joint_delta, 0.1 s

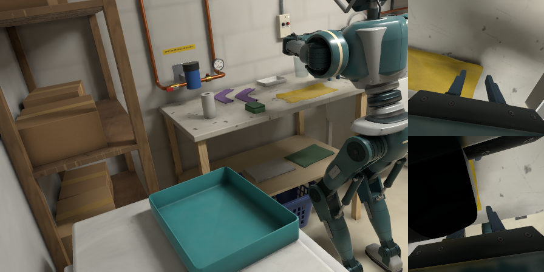R joints 93 43 -93 123 92 -85 81, 362 -124 947, 0 5 -100, -2 -100 -5, 45. L joints 92 -13 -93 58 92 -91 -110, 468 -124 945, 1 5 -100, -1 -100 -5, 44. Torso joints 377. Base. Camera -939 1079 1390, 88 -30 -38, -37 -92 -14

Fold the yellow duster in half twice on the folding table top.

R491500494502488507502500 L491497496500494506504500 B500500500
